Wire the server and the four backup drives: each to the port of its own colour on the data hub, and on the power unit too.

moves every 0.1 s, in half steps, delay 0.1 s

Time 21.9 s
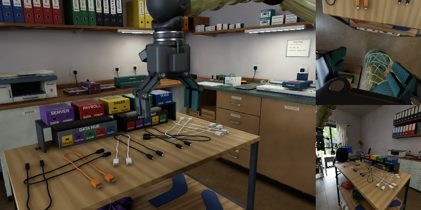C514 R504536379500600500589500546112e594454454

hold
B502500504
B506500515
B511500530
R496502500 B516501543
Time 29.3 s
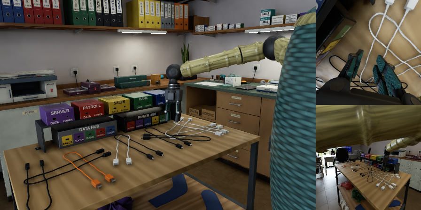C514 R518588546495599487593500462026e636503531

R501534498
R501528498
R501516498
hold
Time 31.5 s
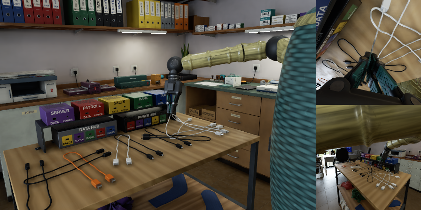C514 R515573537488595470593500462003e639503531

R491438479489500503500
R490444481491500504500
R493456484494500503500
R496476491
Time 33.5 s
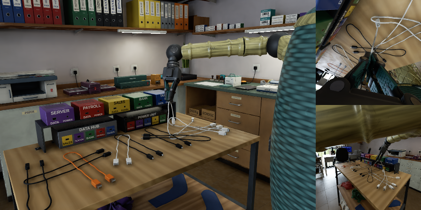C514 R512557531484590460593500462003e639500530

R466468467485500506500
R471472470488500505500
R476478477491500504500
R486486488494500503500
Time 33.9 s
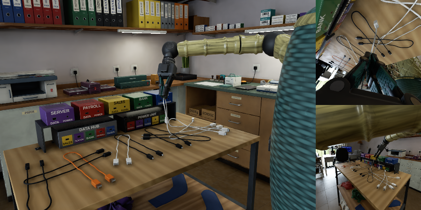C514 R505551525481586453593500462003e634498530

hold
hold
hold
hold
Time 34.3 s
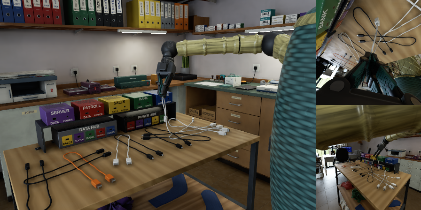C514 R504550525480585451593500462003e633498530

hold
hold
hold
hold
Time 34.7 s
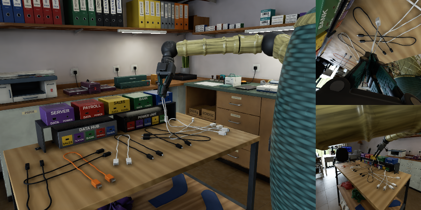C514 R504550525480585451593500462003e633498530

R510512510503490499500
R521526523508482498500
R527540526512476495500
R525550516515474494500
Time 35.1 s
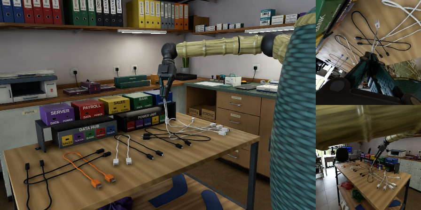C514 R507554528485587453596500471003e633499530

R513552484516482495500
R500548454518490496500
R495544442518494496500
R495544444517498498500
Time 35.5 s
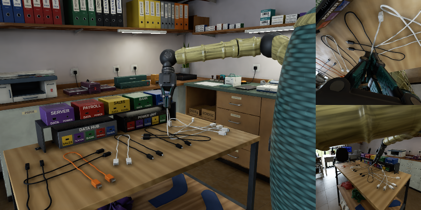C514 R509566523494592462599500483003e632499531

R494546449514498499500
R494546453513498498500
R494546458513500498500
R493544459514500499500
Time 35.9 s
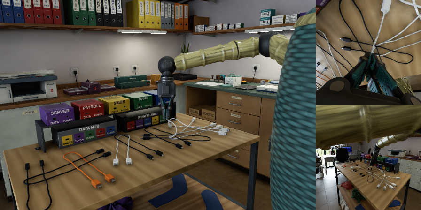C514 R508576513496596473599500484003e629498531

R495544460514500499500e480506503
R495544463513500498500e476506502
R495542468510500499500
R495536472510500499515
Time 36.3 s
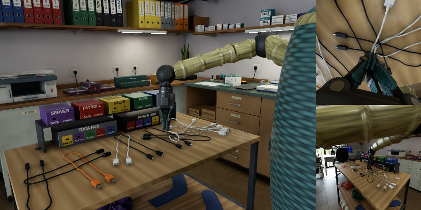C514 R507586505498598483599500484003e624499531

R496520482
hold
hold
hold
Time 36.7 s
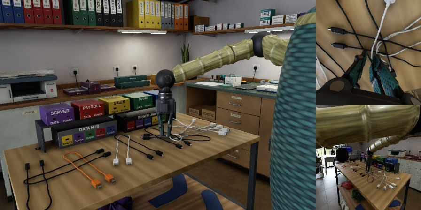C514 R506590501498599486599500484018e620498531

hold
R500480500
R502464505503500499500
R504466530508500498500
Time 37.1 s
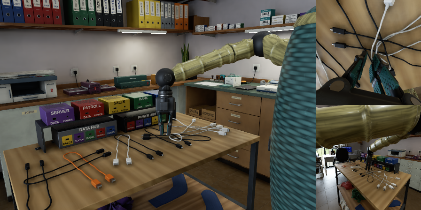C514 R506587502498599486599500484018e621498531

R508478555515500497540
R511488570518500496500
R512492573520500497500
R511494575520500497500
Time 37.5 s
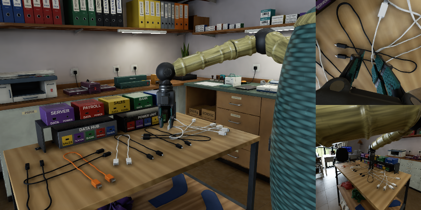C514 R508583514500600497599500484044e623495530

R510496572520500497500
R508496559518500496500
R506496542515500497500
R503498520
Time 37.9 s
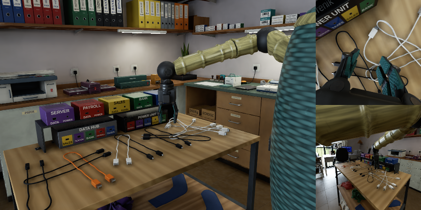C514 R510582528502600509599500484058e625494530

R502498505
hold
hold
hold
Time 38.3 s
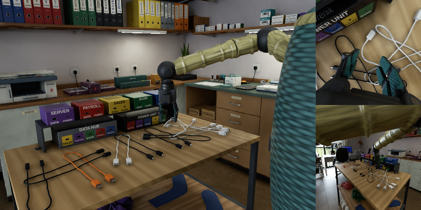C514 R511582531502599513599500484058e626493530

hold
hold
hold
R498500499
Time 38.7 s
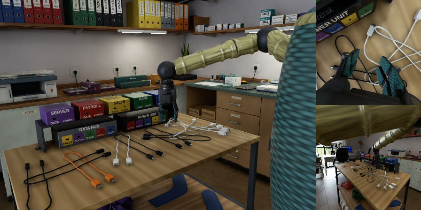C514 R511582531502599513599500484058e625493530

hold
hold
hold
hold
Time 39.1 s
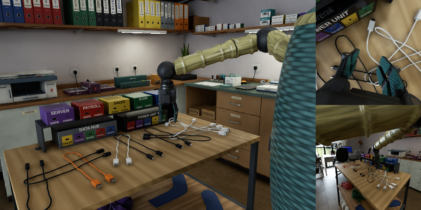C514 R511582531502599513599500484058e625493530

hold
hold
hold
hold
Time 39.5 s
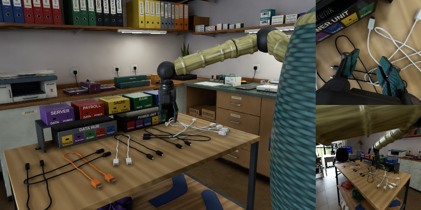C514 R511582531502599513599500484058e625493530

R499498502
R502498517499498502500
R502498538500494504500
R505498560499492506500
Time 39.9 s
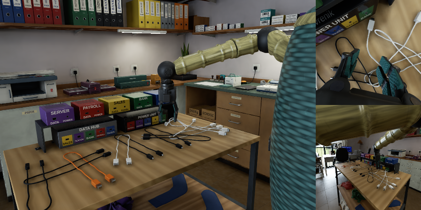C514 R511582534501599513599501485058e626494530

R506496572499492506500
R504496562500492504500e521518503
R502496545500494504500
R501500523
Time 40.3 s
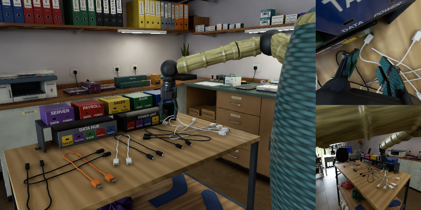C514 R512581547496599511600505492058e630497530

R502500505
hold
hold
hold
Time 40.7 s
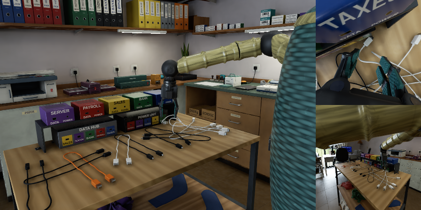C514 R512581549495599511600506492058e632498530

hold
hold
R500486488497500498500
R499474477491498495500
R500466470489498496500
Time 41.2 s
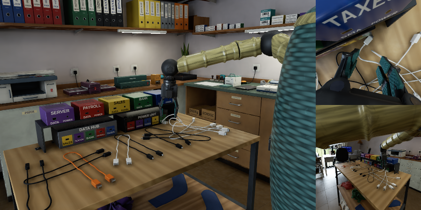C514 R512580548496599509600504492058e632497530

R501464469489500496500
R502468471491500495500
R500474475493498496500
R500484484
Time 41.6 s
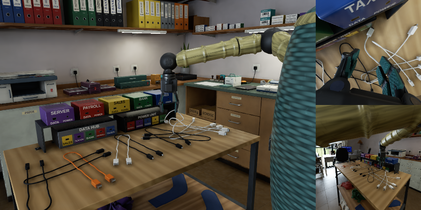C514 R513573542499600502600501493058e631495530

R500494496498500499500
hold
hold
hold
